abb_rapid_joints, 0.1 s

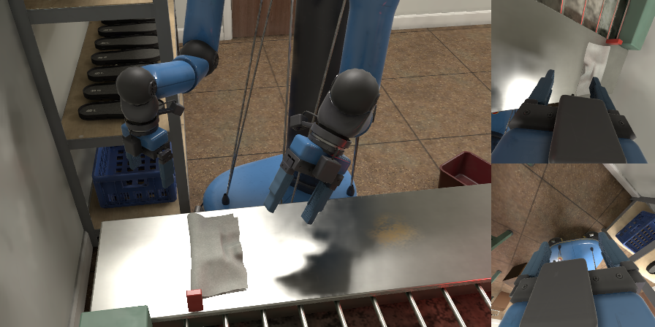R joints -19 21 93 0 -114 19, 522 -61 725, 0 0 -100, 0 -100 0, 94. L joints 21 10 124 19 -104 40, 534 315 845, 56 -13 -82, 62 -59 52, 70. Torso joints 518. Camera 1033 599 1428, -61 -46 -64, -61 80 0
T_ROB_R: MoveAbsJ [-19.3,20.6,92.9,0.0,-113.6,19.3], vmax, fine, tool0;
T_ROB_R: g_MoveTo 94.0;
T_ROB_L: MoveAbsJ [21.2,10.2,124.4,19.2,-103.7,40.2], vmax, fine, tool0;
T_ROB_L: g_MoveTo 70.4;
Set_torso [518.3];

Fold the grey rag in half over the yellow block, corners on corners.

Stop;
